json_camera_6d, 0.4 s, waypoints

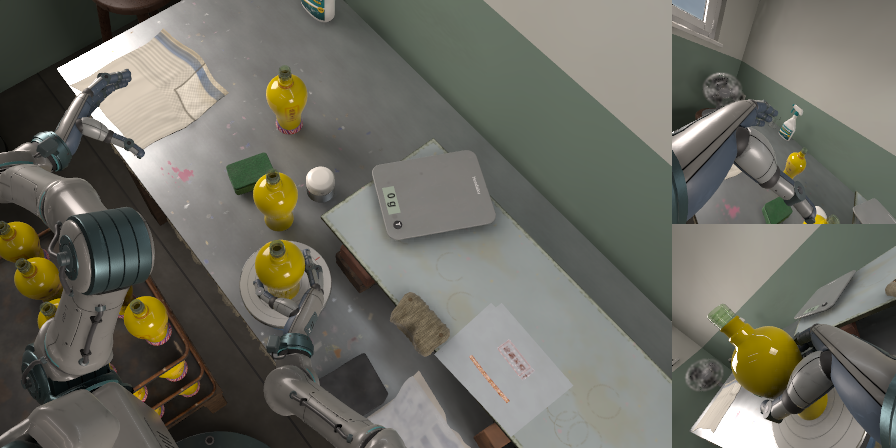R -100 87 1230, -57 -64 51, 81 -52 25, 84, tips 14 0 123, 21 105 118, 3 94 123, -13 94 120, -29 109 93. L -336 -186 1125, 89 -6 46, 21 94 -27, 93, tips 15 26 115, 21 -118 110, 4 -120 113, -13 -120 110, -29 -115 87. Camera 1304, 1 -43 -90
{"right": {"position": [-0.100, 0.087, 1.230], "rotation": [-0.106, -0.560, -0.822, 0.813, -0.525, 0.253], "gripper": 0.084, "thumb": [0.014, 0.000, 0.123], "index": [0.021, 0.105, 0.118], "middle": [0.003, 0.094, 0.123], "ring": [-0.013, 0.094, 0.120], "little": [-0.029, 0.109, 0.093]}, "left": {"position": [-0.336, -0.186, 1.125], "rotation": [0.415, -0.335, -0.846, 0.206, 0.940, -0.271], "gripper": 0.093, "thumb": [0.015, 0.026, 0.115], "index": [0.021, -0.118, 0.110], "middle": [0.004, -0.120, 0.113], "ring": [-0.013, -0.120, 0.110], "little": [-0.029, -0.115, 0.087]}}

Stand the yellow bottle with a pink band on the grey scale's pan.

{"right": {"position": [-0.083, 0.105, 1.215], "rotation": [-0.106, -0.560, -0.821, 0.812, -0.525, 0.253], "gripper": 0.093, "thumb": [0.014, -0.023, 0.115], "index": [0.022, 0.118, 0.110], "middle": [0.004, 0.118, 0.115], "ring": [-0.013, 0.118, 0.112], "little": [-0.031, 0.121, 0.081]}, "left": {"position": [-0.296, -0.232, 1.201], "rotation": [0.509, -0.356, -0.784, 0.170, 0.934, -0.313], "gripper": 0.093, "thumb": [0.015, 0.021, 0.117], "index": [0.021, -0.115, 0.112], "middle": [0.004, -0.117, 0.115], "ring": [-0.013, -0.120, 0.111], "little": [-0.029, -0.114, 0.089]}}
